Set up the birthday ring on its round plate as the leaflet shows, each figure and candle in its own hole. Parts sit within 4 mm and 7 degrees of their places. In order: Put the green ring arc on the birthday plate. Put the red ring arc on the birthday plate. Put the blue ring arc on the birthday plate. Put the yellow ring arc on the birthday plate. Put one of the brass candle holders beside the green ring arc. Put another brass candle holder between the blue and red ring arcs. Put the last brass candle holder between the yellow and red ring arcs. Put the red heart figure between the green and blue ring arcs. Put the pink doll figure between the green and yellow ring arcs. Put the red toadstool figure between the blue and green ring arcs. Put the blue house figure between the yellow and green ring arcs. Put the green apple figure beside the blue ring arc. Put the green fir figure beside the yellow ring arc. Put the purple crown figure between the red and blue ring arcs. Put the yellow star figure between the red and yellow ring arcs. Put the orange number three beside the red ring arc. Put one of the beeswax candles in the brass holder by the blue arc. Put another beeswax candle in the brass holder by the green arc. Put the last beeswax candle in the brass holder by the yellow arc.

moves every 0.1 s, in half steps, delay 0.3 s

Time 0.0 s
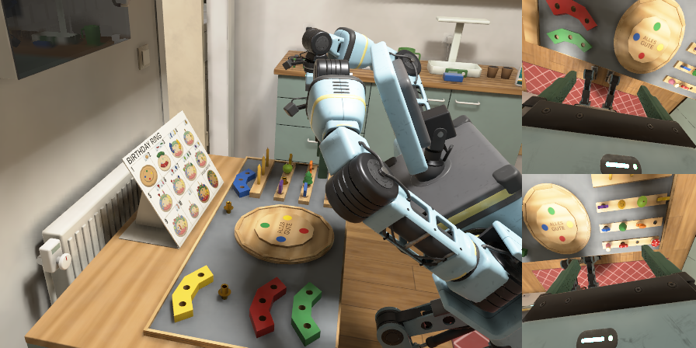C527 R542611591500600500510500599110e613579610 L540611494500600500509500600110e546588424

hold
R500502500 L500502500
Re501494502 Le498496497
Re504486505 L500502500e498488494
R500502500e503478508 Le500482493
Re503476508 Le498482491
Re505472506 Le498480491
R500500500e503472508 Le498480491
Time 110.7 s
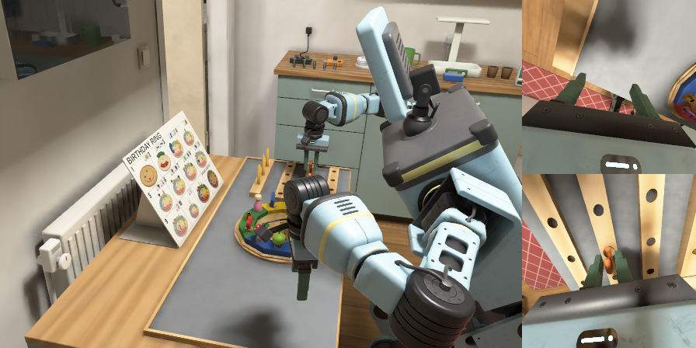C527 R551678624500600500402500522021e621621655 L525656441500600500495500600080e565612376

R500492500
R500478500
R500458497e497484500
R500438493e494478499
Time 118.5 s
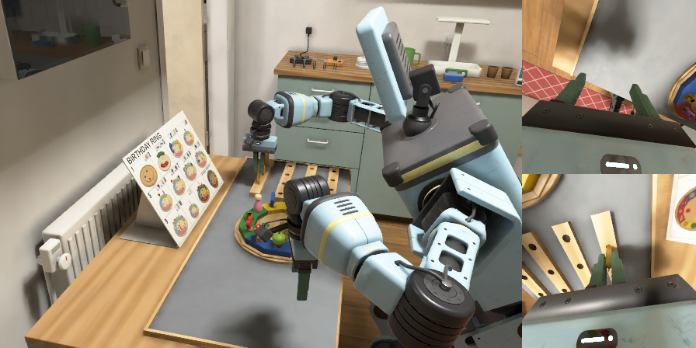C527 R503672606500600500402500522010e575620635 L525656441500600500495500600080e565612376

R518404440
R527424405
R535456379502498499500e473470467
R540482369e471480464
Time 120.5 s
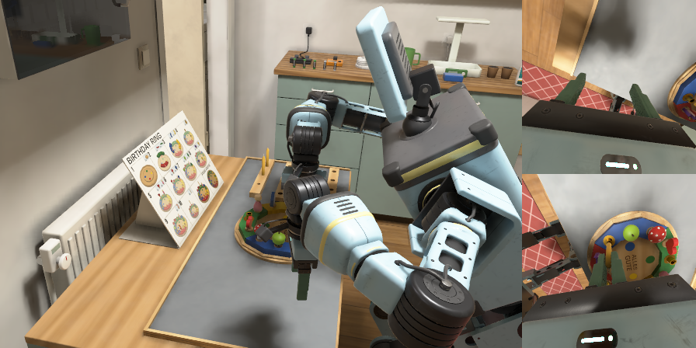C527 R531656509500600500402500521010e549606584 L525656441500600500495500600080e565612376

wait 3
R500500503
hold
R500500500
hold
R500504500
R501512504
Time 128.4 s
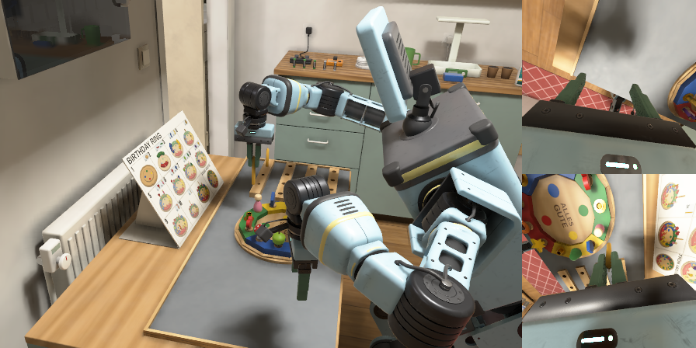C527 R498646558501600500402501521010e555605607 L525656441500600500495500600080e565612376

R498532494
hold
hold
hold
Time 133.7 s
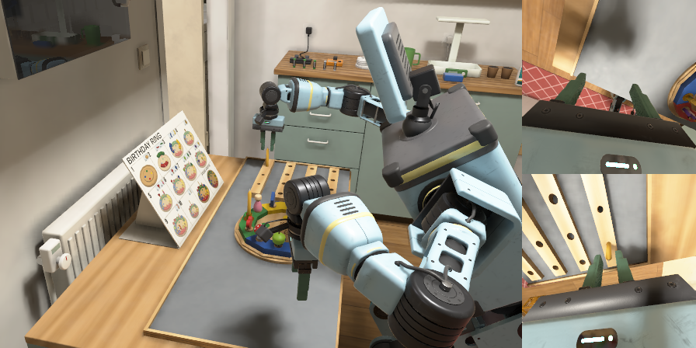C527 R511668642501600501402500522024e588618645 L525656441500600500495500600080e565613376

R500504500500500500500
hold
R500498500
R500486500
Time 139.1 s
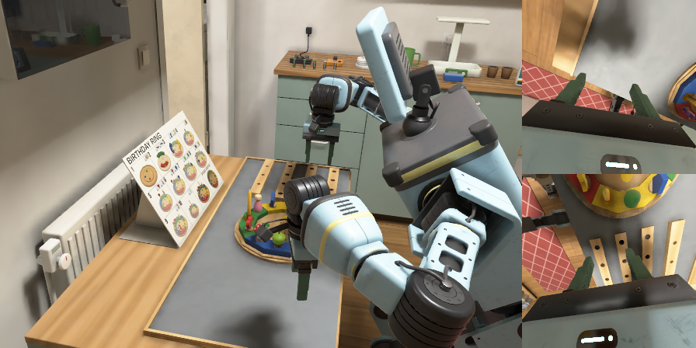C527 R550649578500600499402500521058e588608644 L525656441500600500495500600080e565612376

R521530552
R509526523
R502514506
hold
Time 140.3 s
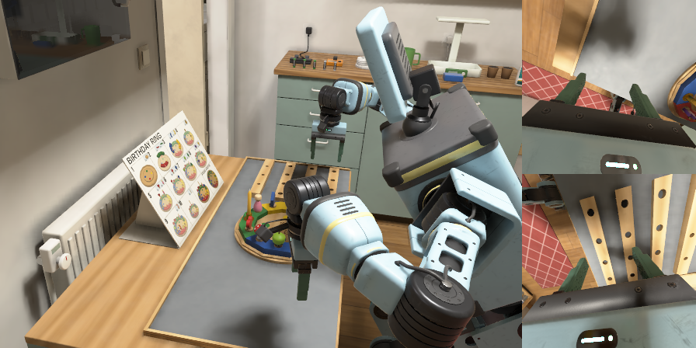C527 R560657603500600500402500521080e615616655 L525656441500600500495500600080e565612376

hold
hold
hold
hold
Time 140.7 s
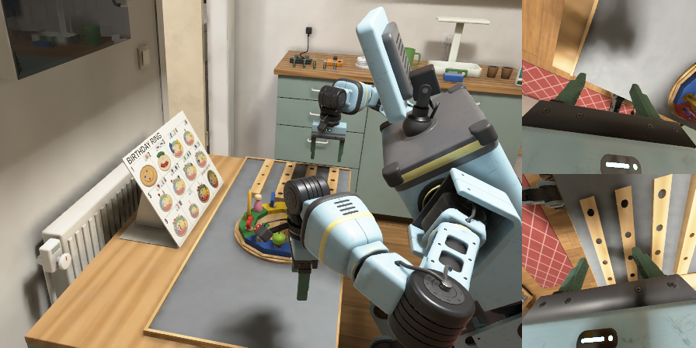C527 R560657603500600500402500521080e615616655 L525656441500600500495500600080e565612376

done
